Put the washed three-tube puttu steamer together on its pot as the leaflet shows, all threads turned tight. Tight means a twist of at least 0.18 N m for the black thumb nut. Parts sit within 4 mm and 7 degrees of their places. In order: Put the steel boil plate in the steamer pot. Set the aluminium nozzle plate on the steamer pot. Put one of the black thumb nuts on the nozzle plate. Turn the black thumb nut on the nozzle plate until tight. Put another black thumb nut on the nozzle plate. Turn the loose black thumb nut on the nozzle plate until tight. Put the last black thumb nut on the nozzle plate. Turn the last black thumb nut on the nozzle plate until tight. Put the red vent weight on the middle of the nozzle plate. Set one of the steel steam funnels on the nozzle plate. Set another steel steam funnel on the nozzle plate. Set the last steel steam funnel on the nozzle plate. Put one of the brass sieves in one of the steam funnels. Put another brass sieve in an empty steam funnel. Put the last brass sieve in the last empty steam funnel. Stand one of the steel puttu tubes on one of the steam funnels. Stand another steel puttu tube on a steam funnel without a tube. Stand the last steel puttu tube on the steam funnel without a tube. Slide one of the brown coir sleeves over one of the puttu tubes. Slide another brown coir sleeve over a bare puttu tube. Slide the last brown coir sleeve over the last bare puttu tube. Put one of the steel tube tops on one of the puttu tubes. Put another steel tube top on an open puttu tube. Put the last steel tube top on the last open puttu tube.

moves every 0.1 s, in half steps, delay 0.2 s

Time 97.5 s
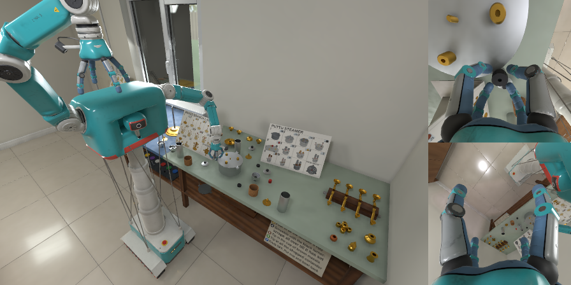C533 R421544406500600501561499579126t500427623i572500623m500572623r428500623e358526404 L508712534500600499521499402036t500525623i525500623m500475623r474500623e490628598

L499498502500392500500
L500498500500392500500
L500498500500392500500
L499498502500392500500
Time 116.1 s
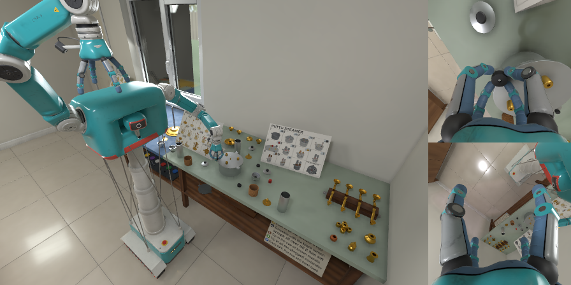C533 R421544406500600501561499579126t500427623i572500623m500572623r428500623e358526404 L508712532500600500514500599027t500519623i521500623m500479623r479500623e474650596

L498498499500548500500t500500499i495500500m500503500r501500500
L499498497500590500500t500493497i495500497m500506497r507500497
L501498498500608500500t500486494i487500493m500514493r515500492
L500498500500612500500t500482492i481500489m500519489r521500488
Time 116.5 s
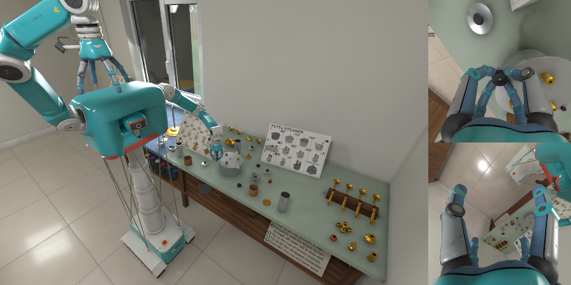C533 R421544406500600501561499579126t500427623i572500623m500572623r428500623e358526404 L508712531500600500529500596023t500519624i518500624m500482624r482500624e476649596

L498498499501614498500t500482491i479500488m500520488r522500488
L498496499501612498500t500485493i483500491m500517491r518500491
L498496499500612500500
L498496499500612500500t500484492i482500490m500518490r518500490
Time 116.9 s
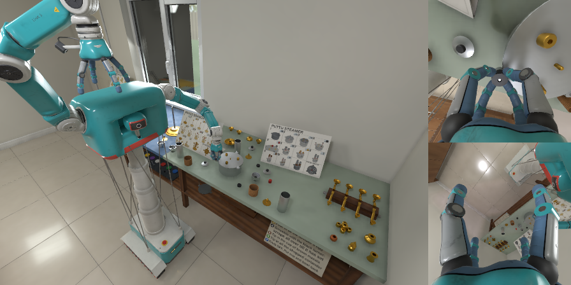C533 R421544406500600501561499579126t500427623i572500623m500572623r428500623e358526404 L508713532501600500590499543019t500516623i517500623m500484623r484500623e482641597

L500496500500612500500
L498496499500614500500
L498496499500614500500
L501496498500612500500
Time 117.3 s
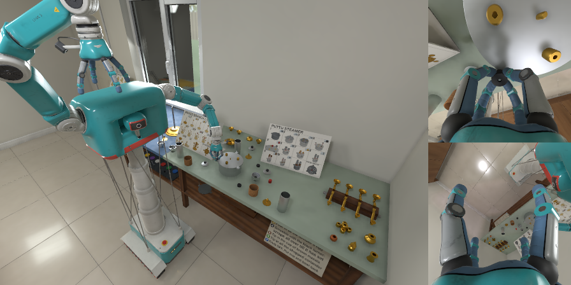C533 R421544406500600501561499579126t500427623i572500623m500572623r428500623e358526404 L508713532501600500592499460019t500516624i517500623m500483623r484500623e487634597

L500496500500612500500
L500496500501614498500i481501489m500520489r520501489
L500496500501614498500t500483491i480501488r521501488
L500496500500612500500i480501488m500521488r521501488
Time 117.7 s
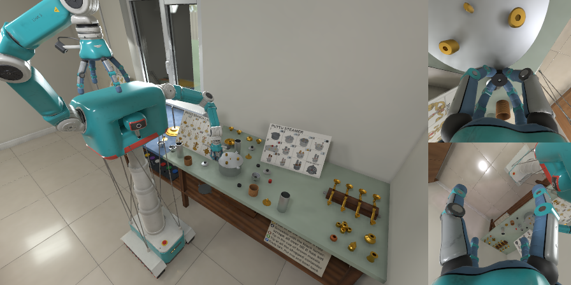C533 R421544406500600501561499579126t500427623i572500623m500572623r428500623e358526404 L508713531500600499530499405019t500516624i517500623m500483623r484500623e490629596

L500496500500612500500i479501488r522501488
L500496500500608500500i479501488m500522488r522501488
L500496500498582499500i479501488r522501488
L500496500498552499500i479501488
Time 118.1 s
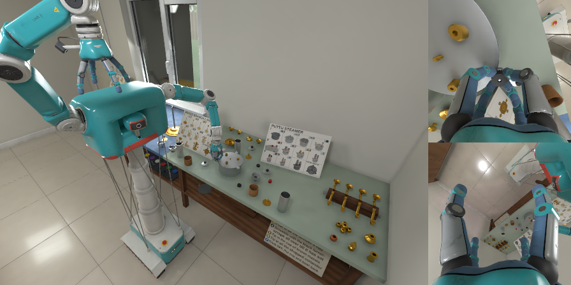C533 R421544406500600501561499579126t500427623i572500623m500572623r428500623e358526404 L508713531499600499447499415019t500516624i516500622m500483623r484500623e493625594

L500496500501528498500
hold
hold
L500496500500548500500
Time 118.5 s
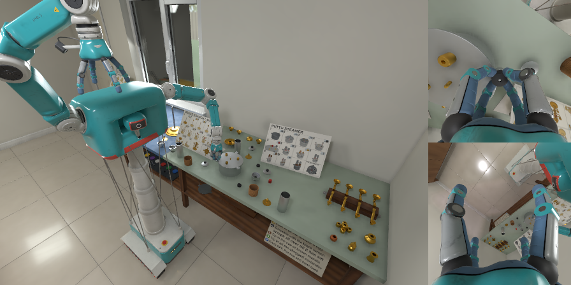C533 R421544406500600501561499579126t500427623i572500623m500572623r428500623e358526404 L508713532499600499416499446019t500516624i516500622m500483623r484500623e494623593

L500496500500590500500
L500496500500572500500
L500496500500536500500
L500496500498514499500i479501488r522501487
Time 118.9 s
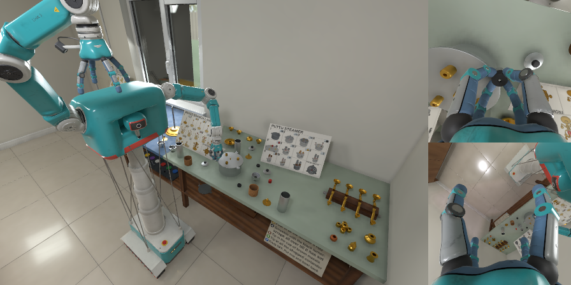C533 R421544406500600501561499579126t500427623i572500623m500572623r428500623e358526404 L508713532499600499403499477019t500516624i516500622m500483623r483500623e495622593

hold
hold
L498496499501548498500
L498496499501588498500
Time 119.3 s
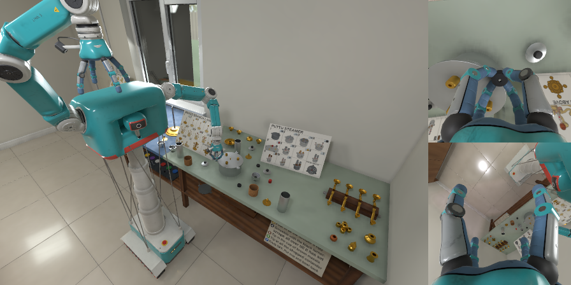C533 R421544406500600501561499579126t500427623i572500623m500572623r428500623e358526404 L508713532499600499400499494019t500516624i516500622m500483623r483500623e496621592

L500496500500572500500i479501488r522501487
L500496500500538500500i479501488r522501487
L500496500500516500500i479501488r522501487
Li479501488r522501487
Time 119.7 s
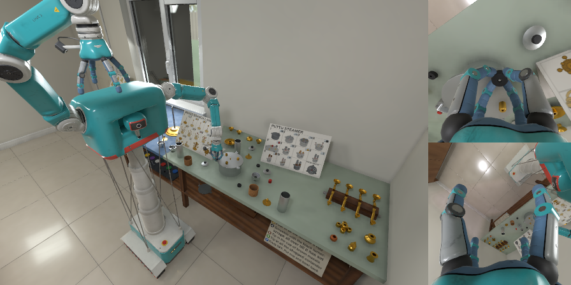C533 R421544406500600501561499579126t500427623i572500623m500572623r428500623e358526404 L508713532499600500407499536019t500516624i517500622m500483623r483500623e497620591

L498496499i479501488r522501487
Li479501488r522501487
L498496499498506499500i479501488r522501487
L498496499498522499500i479502488m500522487r522502487
L498496499500536500500i479502488r522502487
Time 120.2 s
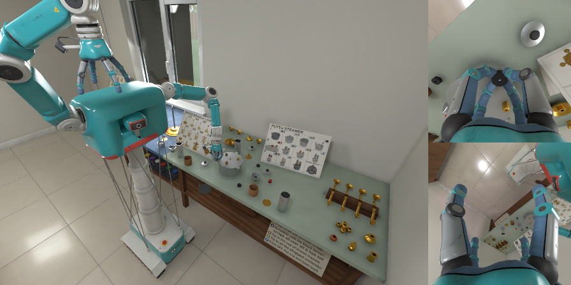C533 R421544406500600501561499579126t500427623i572500623m500572623r428500623e358526404 L508713532499600500409499541020t500516624i517500622m500483623r483500623e497619591

L498496499500530500500i479502488r522502487
L498496499500518500500i479502488r522502487
Li479502488r522502487
Li479502488r522502487
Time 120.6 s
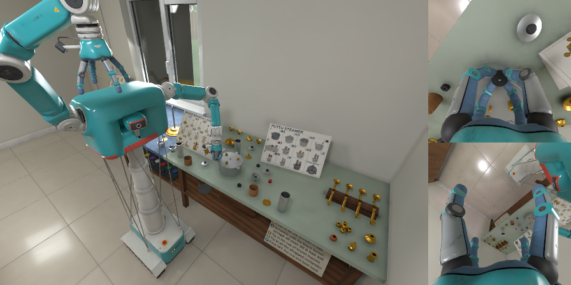C533 R421544406500600501561499579126t500427623i572500623m500572623r428500623e358526404 L508713532499600500417499556020t500516624i517500622m500483623r483500623e497619591

Li479502488r522502487
Li479502488r522502487
Lt500487493i484501492m500517491r517501491
Lt500495498i494500498m500506498r506500498
Lt500501500i501500500m500499500r499500500
Lt500502500i502500500m500498500r498500500
Lt500503500i503500500m500497500r498500500
